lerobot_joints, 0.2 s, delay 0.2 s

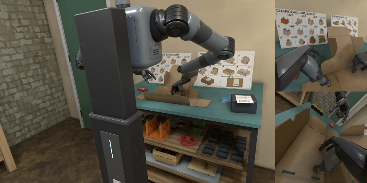R joints 48 43 -78 90 78 -32 -26, 527 -45 19, 1 0 -100, 26 97 1, 36, tips 17 10 124, 27 81 125, 6 44 66, -13 41 59. L joints 14 57 -35 103 71 -32 36, 562 189 118, -7 -65 -76, -100 6 4, 57, tips 17 4 124, 28 -95 125, 6 -44 75, -13 -40 67. Torso joints 761. Base. Camera -665 -506 482, 79 53 -30, 53 -84 -10
{"right_j1.pos": 48.3, "right_j2.pos": 43.5, "right_j3.pos": -78.2, "right_j4.pos": 90.1, "right_j5.pos": 77.9, "right_j6.pos": -31.7, "right_j7.pos": -26.0, "right_grip.pos": 37, "right_thumb_x.pos": 16.7, "right_thumb_y.pos": 10.2, "right_thumb_z.pos": 123.5, "right_index_x.pos": 26.6, "right_index_y.pos": 80.6, "right_index_z.pos": 124.9, "right_middle_x.pos": 5.6, "right_middle_y.pos": 44.1, "right_middle_z.pos": 65.8, "right_ring_x.pos": -13.4, "right_ring_y.pos": 41.4, "right_ring_z.pos": 59.2, "left_j1.pos": 13.8, "left_j2.pos": 56.7, "left_j3.pos": -35.0, "left_j4.pos": 103.5, "left_j5.pos": 70.7, "left_j6.pos": -32.1, "left_j7.pos": 36.0, "left_grip.pos": 59, "left_thumb_x.pos": 16.9, "left_thumb_y.pos": 4.4, "left_thumb_z.pos": 123.9, "left_index_x.pos": 27.9, "left_index_y.pos": -94.6, "left_index_z.pos": 125.4, "left_middle_x.pos": 5.6, "left_middle_y.pos": -43.7, "left_middle_z.pos": 75.2, "left_ring_x.pos": -13.1, "left_ring_y.pos": -40.3, "left_ring_z.pos": 66.9, "t1.pos": 760.7, "forward.pos": 0.0, "left.pos": 0.0, "turn_left.pos": 0.0}

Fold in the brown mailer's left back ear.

{"right_j1.pos": 47.5, "right_j2.pos": 42.0, "right_j3.pos": -78.8, "right_j4.pos": 86.9, "right_j5.pos": 79.3, "right_j6.pos": -31.0, "right_j7.pos": -28.9, "right_grip.pos": 21, "right_thumb_x.pos": 17.0, "right_thumb_y.pos": 18.0, "right_thumb_z.pos": 123.6, "right_index_x.pos": 26.6, "right_index_y.pos": 76.7, "right_index_z.pos": 124.9, "right_middle_x.pos": 5.6, "right_middle_y.pos": 44.1, "right_middle_z.pos": 66.8, "right_ring_x.pos": -13.2, "right_ring_y.pos": 40.9, "right_ring_z.pos": 59.4, "left_j1.pos": 28.4, "left_j2.pos": 43.8, "left_j3.pos": -37.3, "left_j4.pos": 76.3, "left_j5.pos": 85.7, "left_j6.pos": -37.2, "left_j7.pos": 20.7, "left_grip.pos": 42, "left_thumb_x.pos": 16.9, "left_thumb_y.pos": -6.2, "left_thumb_z.pos": 124.1, "left_index_x.pos": 27.3, "left_index_y.pos": -82.5, "left_index_z.pos": 125.0, "left_middle_x.pos": 5.6, "left_middle_y.pos": -43.8, "left_middle_z.pos": 75.5, "left_ring_x.pos": -13.1, "left_ring_y.pos": -40.4, "left_ring_z.pos": 67.2, "t1.pos": 759.4, "forward.pos": 0.0, "left.pos": 0.0, "turn_left.pos": 0.0}
